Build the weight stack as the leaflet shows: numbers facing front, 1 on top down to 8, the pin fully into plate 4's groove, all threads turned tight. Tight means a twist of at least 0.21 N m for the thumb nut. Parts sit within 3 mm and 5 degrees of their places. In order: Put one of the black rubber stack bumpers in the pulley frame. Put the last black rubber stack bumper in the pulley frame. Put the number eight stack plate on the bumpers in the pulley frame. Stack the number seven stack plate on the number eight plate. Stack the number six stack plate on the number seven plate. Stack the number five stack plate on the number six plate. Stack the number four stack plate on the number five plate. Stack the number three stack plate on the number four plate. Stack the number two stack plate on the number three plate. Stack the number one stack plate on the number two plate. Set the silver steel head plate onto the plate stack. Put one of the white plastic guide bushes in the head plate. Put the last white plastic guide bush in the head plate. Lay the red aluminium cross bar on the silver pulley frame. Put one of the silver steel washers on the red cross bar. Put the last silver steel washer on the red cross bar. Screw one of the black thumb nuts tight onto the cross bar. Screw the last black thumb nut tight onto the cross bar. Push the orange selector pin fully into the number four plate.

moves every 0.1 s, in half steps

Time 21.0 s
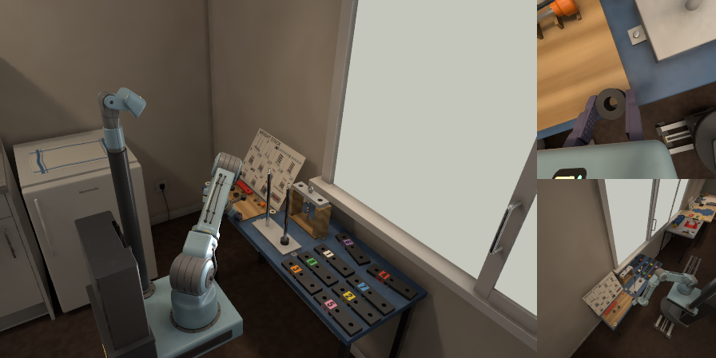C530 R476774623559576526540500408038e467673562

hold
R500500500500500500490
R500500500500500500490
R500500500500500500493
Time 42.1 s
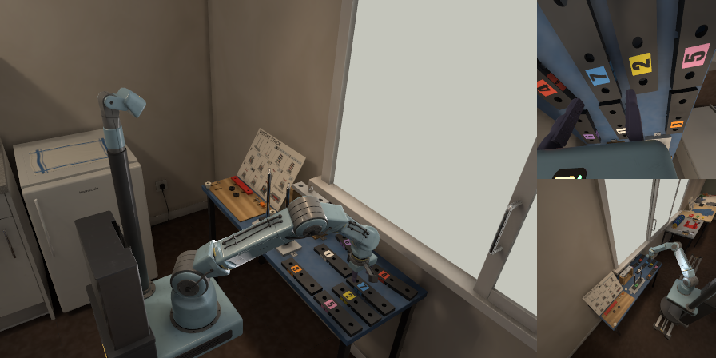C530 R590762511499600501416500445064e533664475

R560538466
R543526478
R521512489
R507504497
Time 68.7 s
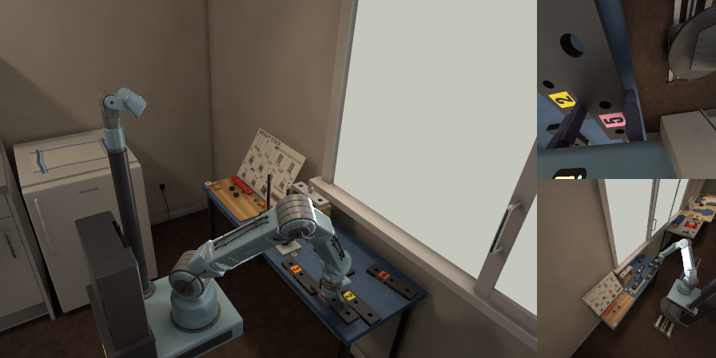C530 R560766491499600500416499445055e522651460

R451424575
R451434575
R451434575
R447430576
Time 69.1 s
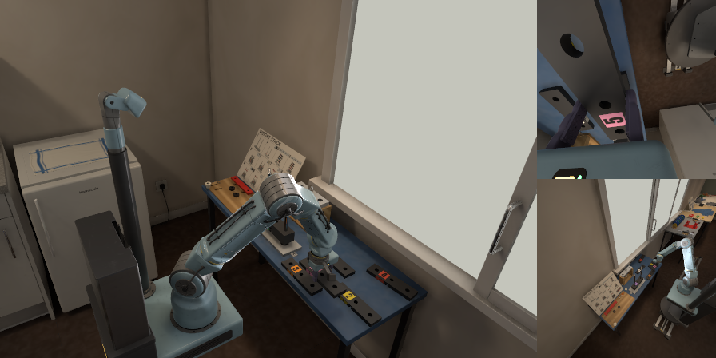C530 R549752507499600499416499445055e511640469

R449432575
R450432577
R450432577
R451432575
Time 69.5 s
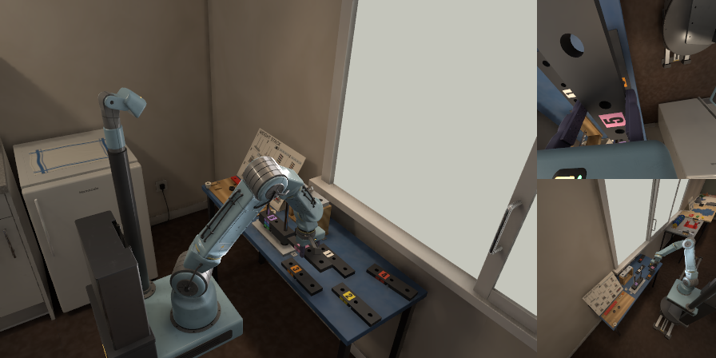C530 R538738523499600499417499445055e501633476

R451432575
R450430577
R449432575
R449432575
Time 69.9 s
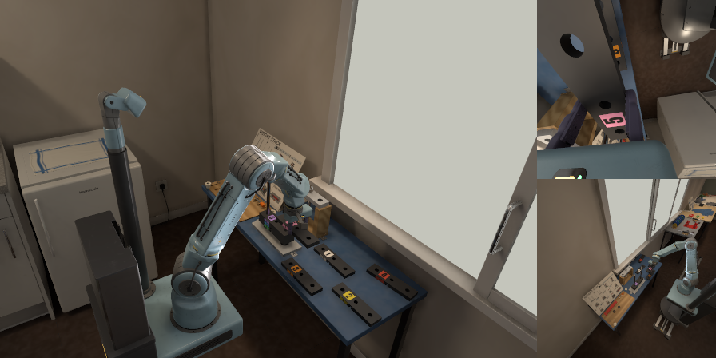C530 R527725539499600499417499445055e492628482

R449432575
R450430577
R451432575
R451432575e487500527
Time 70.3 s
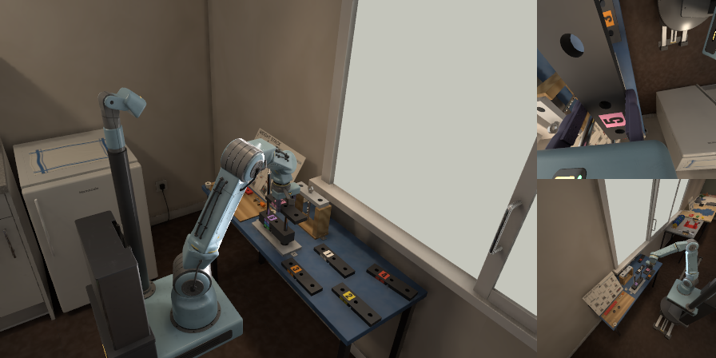C530 R516711555499600499416499445055e486626488

R451434575
R452436572
R453438569
R464450554
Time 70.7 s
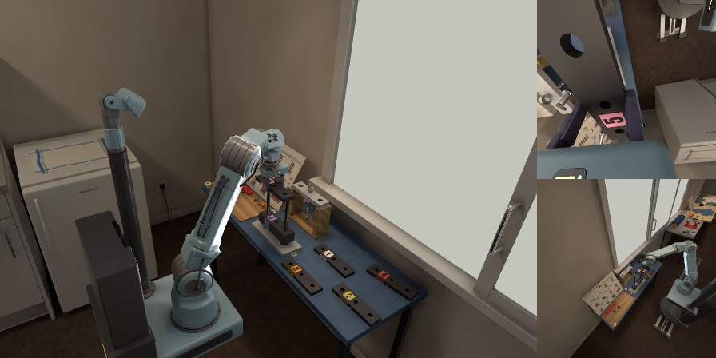C530 R505698571499600499417499445055e484627495

R476464536
R488480518
hold
hold
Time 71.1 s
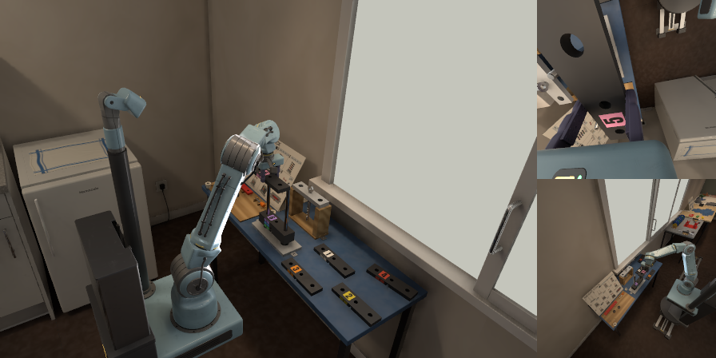C530 R501695576499600500417499445055e484628498

R501492497501500497500
R501492502
R512494519
R525496539
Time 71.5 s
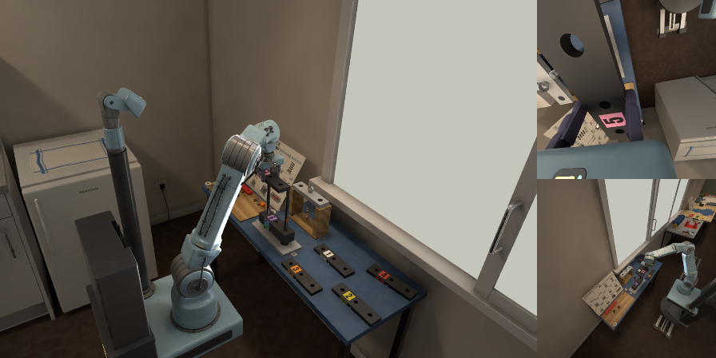C530 R502695577499600499416499445055e485629500

R535496557
R537498563
R530510550503500497500
R519524531
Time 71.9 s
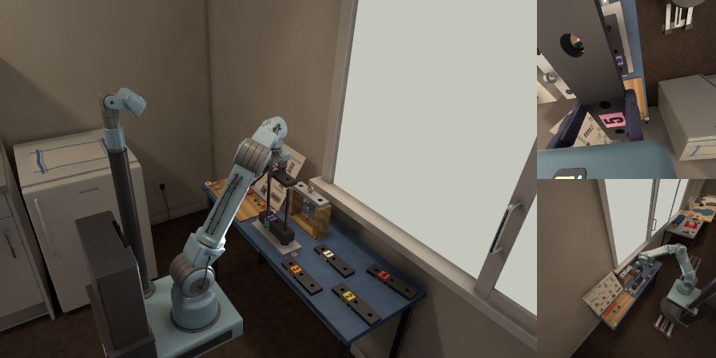C530 R510697590499600500416499445055e493636511

R507532512
R502542504
R499550498
R498562496
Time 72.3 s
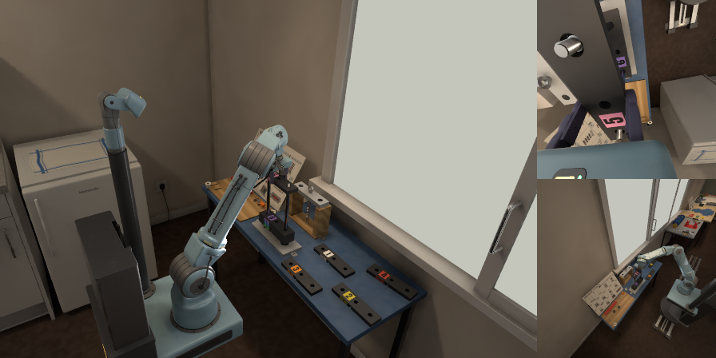C530 R511707591500600500416500445055e496639513

R499578498e528522510
R499590498e533530517
R499598498e528532521
R499598498e526534526
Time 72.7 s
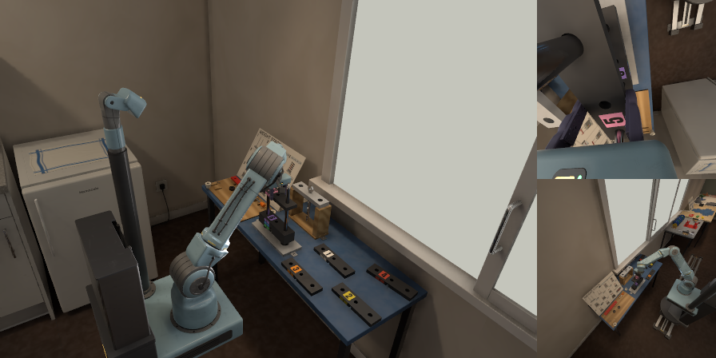C530 R511728591500600500416500445055e502646517

R499594498e525536529
R499590498e521536530
R499574498e515532526
R497556499e511526521
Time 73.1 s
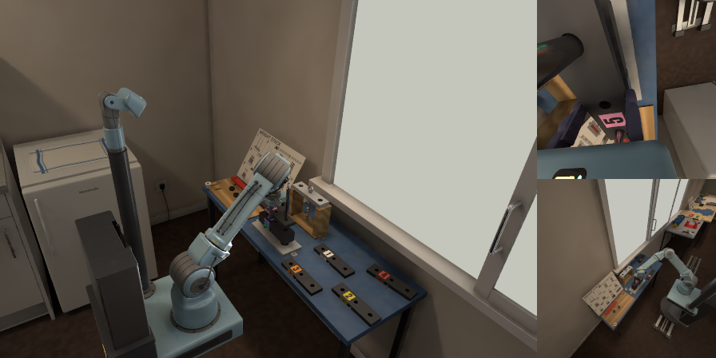C530 R511748592500600500416500445055e508654522

R497546497500500500500e507518517
R497526497
R496510495
R496498495
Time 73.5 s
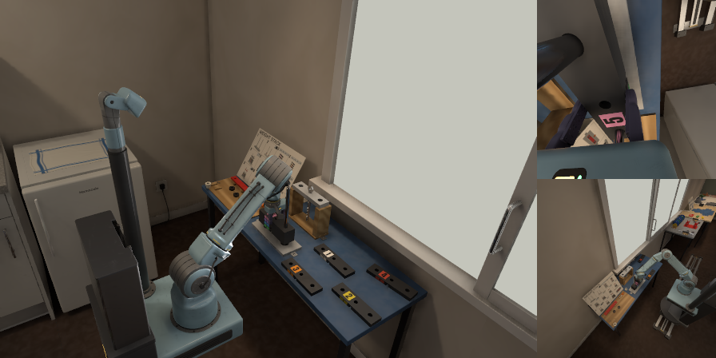C530 R511756592500600501416500445055e509657525

hold
hold
R491502495500500500510
R490502491500500500509
R493500494
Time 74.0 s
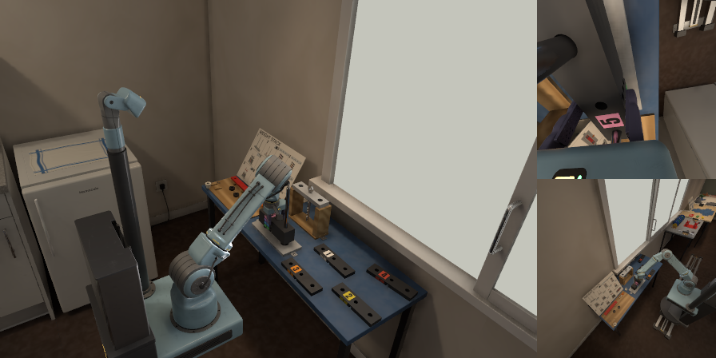C530 R510756591500600501416500445062e509657525

hold
hold
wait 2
R495480498501498502500
R490460491
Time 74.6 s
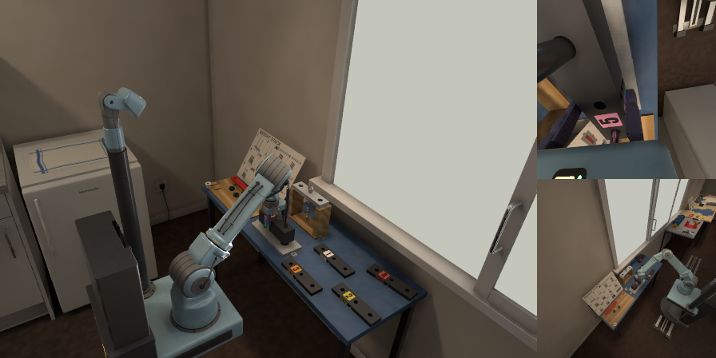C530 R509755590499600501417500445064e509656524

R474452470500498500500
R461458443497498499500
R469470420493506494500
R489486405488512492500
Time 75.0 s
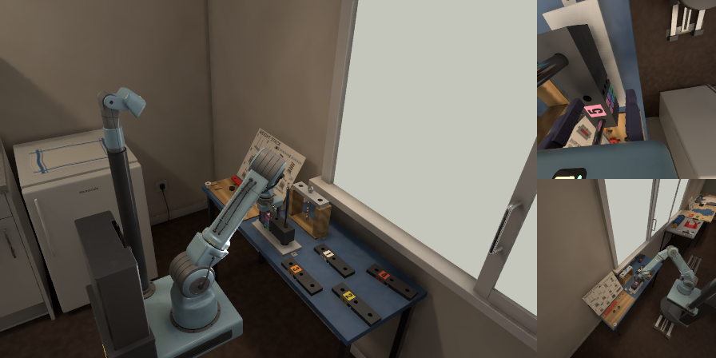C530 R503747579501600499416500445064e503645516

R517500406
R547510415498500501500
R566518425502494504500
R573522435504492505500e542510444
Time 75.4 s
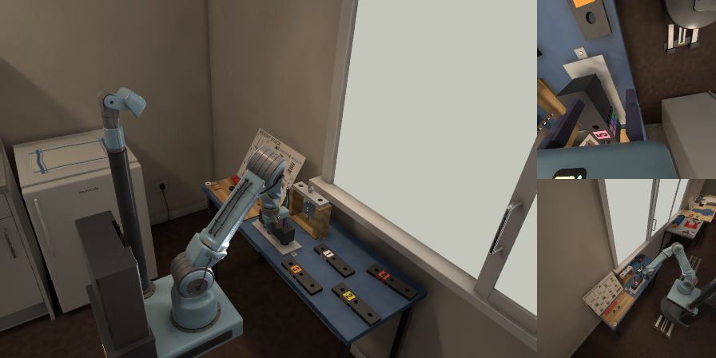C530 R511748561502600496416500446064e504640505

R580524453506492504500e551522451
R590526476505492502500e555532466
R591526505503494501500
R592528529501496502500
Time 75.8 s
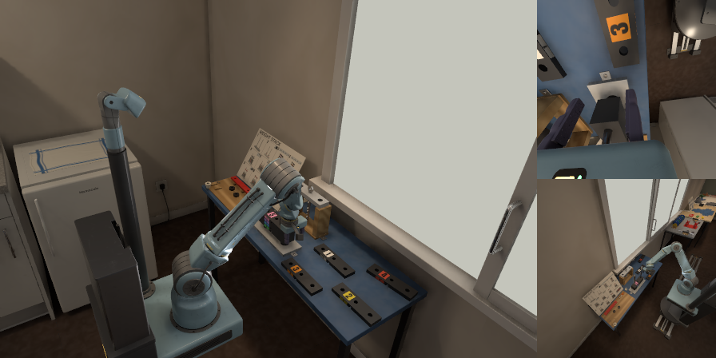C530 R530753555500600499419500442064e515647498

R585526547
R581524555500498500500
R578522556
R572520552501498497500
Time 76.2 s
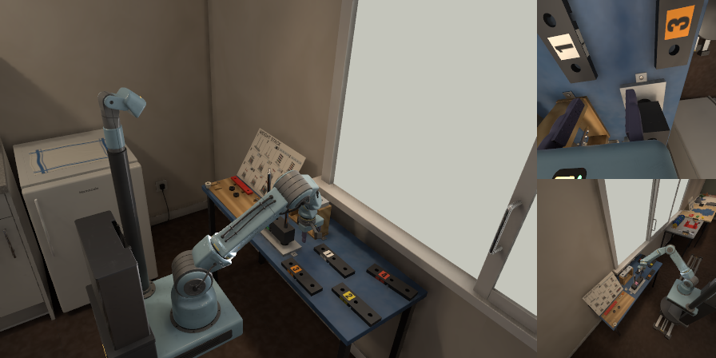C530 R548759566499600499420499441064e524660504

R557516543
R538510530
R521504515
hold
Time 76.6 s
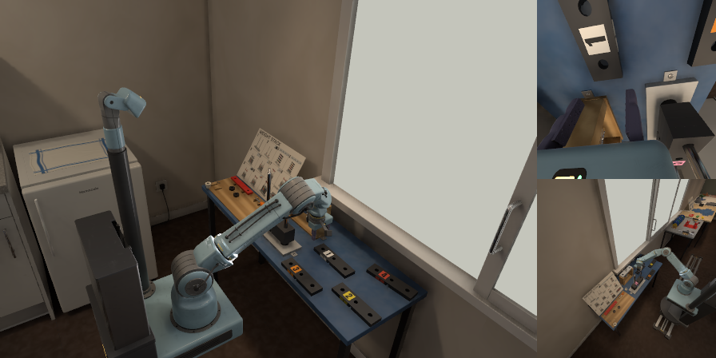C530 R557761573500600500420500440064e528668510

hold
hold
B500499500
B500491500
B500478500
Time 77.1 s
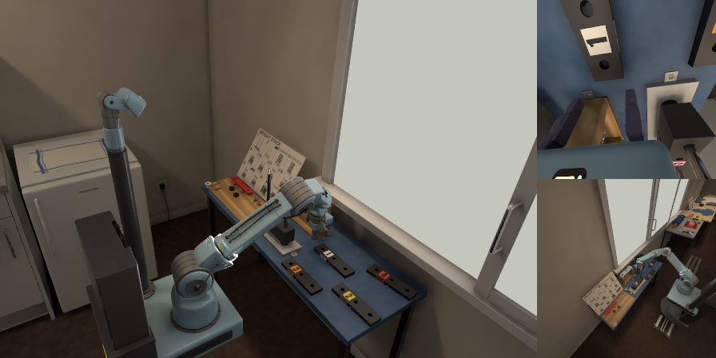C530 R557761572500600500420500440064e528668509

R501500497 B500463500
B500452500
B500446500
B500446500
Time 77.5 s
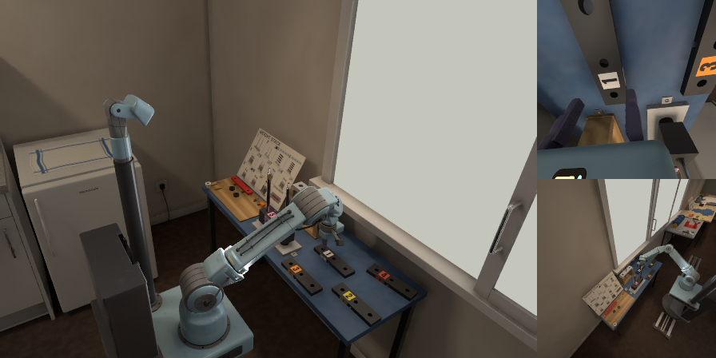C530 R568761556500600500420500440064e539668493

B500452500
B500463500
B500477499
hold
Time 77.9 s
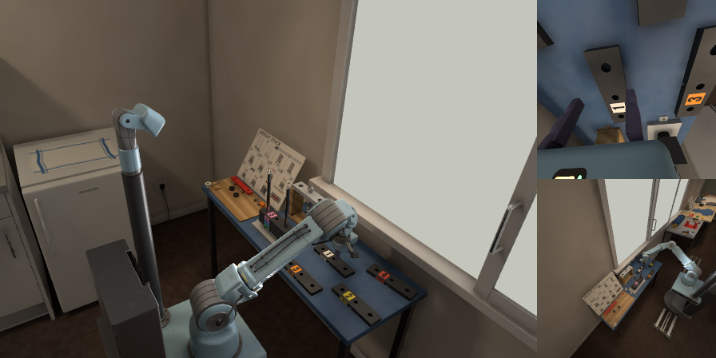C530 R577761542500600500420500440064e548668478

hold
hold
hold
hold
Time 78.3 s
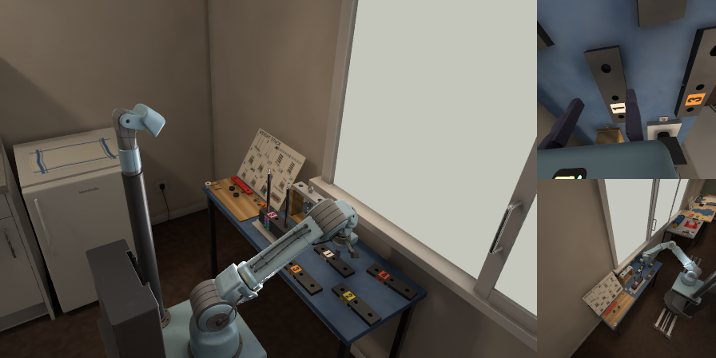C530 R577761542500600500420500440064e548668479

hold
R518502486
R540506470501498497500
R563510454503496497500
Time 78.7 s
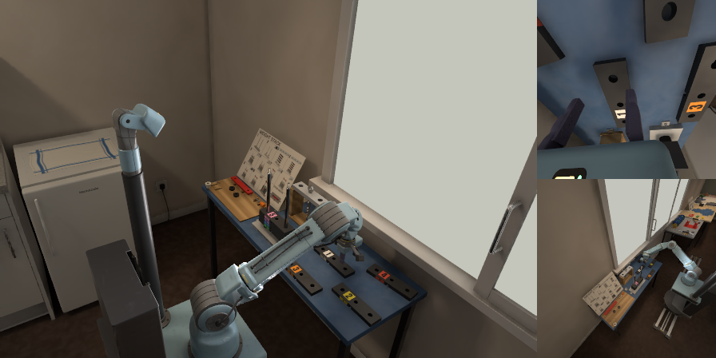C530 R583762537501600500421501439064e549669477

R575510447505496496500
R584512441505496496500
R585512439504494494500
R584512441502494495500
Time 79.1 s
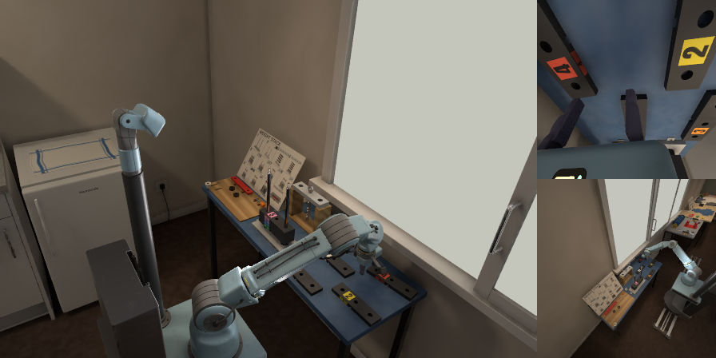C530 R601764525505600504423506436064e555673468

R576510444503496497500
R561508455503498497500
R542506470503498497500
R522504486
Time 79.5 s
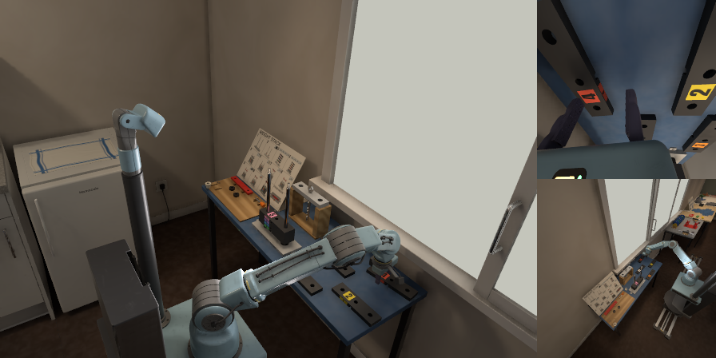C530 R613766516507600506425509435064e559678462

R508502494
hold
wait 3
R499500503
R497500503
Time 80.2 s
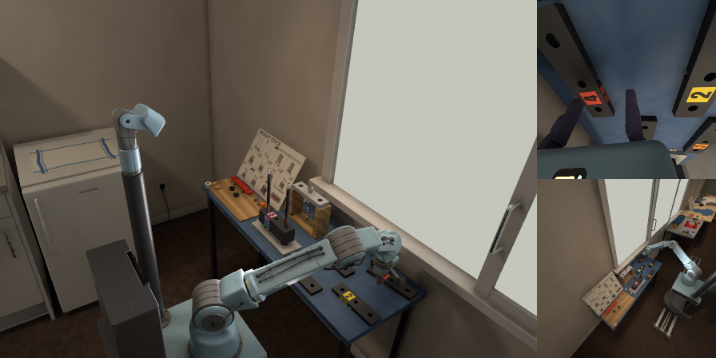C530 R614766516507600506425509435064e559678461

hold
hold
hold
R503520501
R505538502
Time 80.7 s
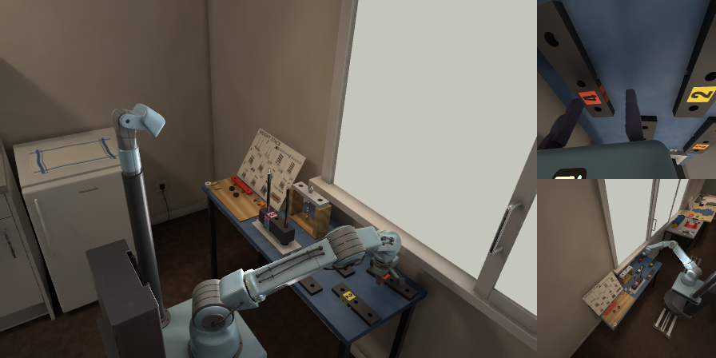C530 R613767516507600506425509435064e559679462

R515534511
R527514517
R533506521
R535504522
